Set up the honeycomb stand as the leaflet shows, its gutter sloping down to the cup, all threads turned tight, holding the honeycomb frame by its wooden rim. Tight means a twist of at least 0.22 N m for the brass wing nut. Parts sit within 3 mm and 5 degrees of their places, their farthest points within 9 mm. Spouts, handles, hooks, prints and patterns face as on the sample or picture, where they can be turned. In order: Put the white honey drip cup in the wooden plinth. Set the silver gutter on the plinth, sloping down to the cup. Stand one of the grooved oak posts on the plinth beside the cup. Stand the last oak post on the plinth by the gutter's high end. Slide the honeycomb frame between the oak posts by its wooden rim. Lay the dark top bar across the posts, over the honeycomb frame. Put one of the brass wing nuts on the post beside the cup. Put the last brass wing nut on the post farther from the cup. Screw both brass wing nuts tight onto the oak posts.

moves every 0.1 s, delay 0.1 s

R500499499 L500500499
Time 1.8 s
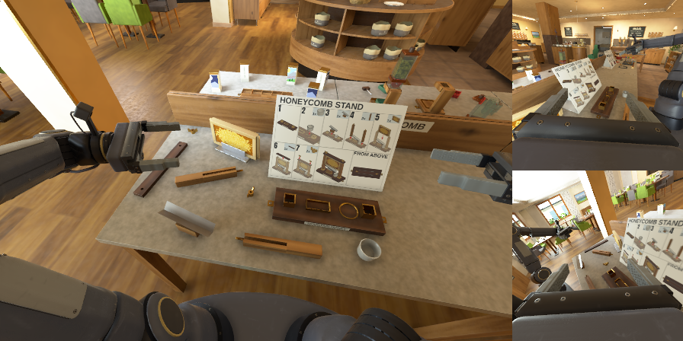C548 R583572320415521548553531579110e593547225 L455580344597510520520506402110e418538265

R500498499 L500498499
R500494499e500494500 L500493499e500494500
R499487499e500487500 L500487499e500487501
R499482499e500481500 L499483499e500482501
R500478499e500480500 L499478499e500480500
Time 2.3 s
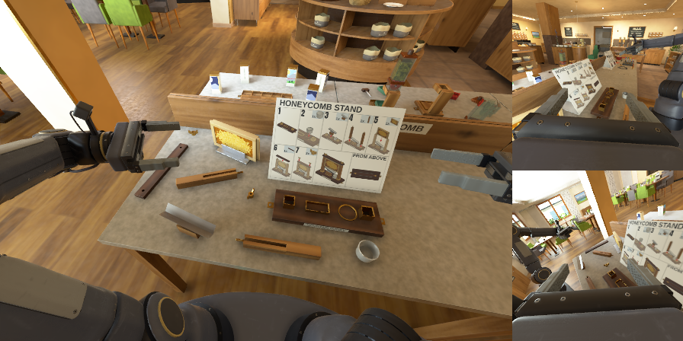C548 R583572319415521548553531579110e593548225 L455579344597510520520506402110e418539265

R500474499e500480500 L499474499e501479498
R499475499e500479500 L500475499e501479498
R500477499e500479500 L500477499e500479499
R500478500e500479500 L500478500e500479500
R499479500e500480500 L500479500e500480500
